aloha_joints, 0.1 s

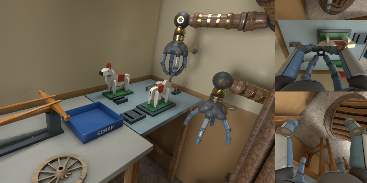R joints 49 22 -117 113 20 -102 -68, 339 57 787, 0 -1 -100, -79 62 0, 195, tips 0 -110 179, 109 0 179, 0 109 179, -109 0 179. L joints -58 79 103 121 -73 -86 -63, 558 243 1021, 0 0 -100, -100 -3 0, 30, tips 0 25 179, 25 0 179, 0 -25 179, -25 0 179. Torso joints 469. Base. Camera -377 456 1273, 92 -3 -39, 2 -99 11
[-1.020, 1.371, 1.789, 2.117, -1.281, -1.493, -1.100, 0.15, 0.000, 0.025, 0.179, 0.025, 0.000, 0.179, 0.000, -0.025, 0.179, -0.025, 0.000, 0.179, 0.863, 0.386, -2.044, 1.971, 0.344, -1.780, -1.190, 1.00, 0.000, -0.110, 0.179, 0.109, 0.000, 0.179, 0.000, 0.109, 0.179, -0.109, 0.000, 0.179, 0.469, 0.000, 0.000, 0.000]

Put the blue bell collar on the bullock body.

[-1.020, 1.368, 1.794, 2.114, -1.277, -1.492, -1.096, 0.08, 0.000, 0.023, 0.178, 0.020, 0.000, 0.177, 0.000, -0.020, 0.177, -0.020, 0.000, 0.177, 0.864, 0.387, -2.045, 1.971, 0.344, -1.779, -1.189, 1.00, 0.000, -0.110, 0.179, 0.109, 0.000, 0.179, 0.000, 0.109, 0.179, -0.109, 0.000, 0.179, 0.469, 0.000, 0.000, 0.000]
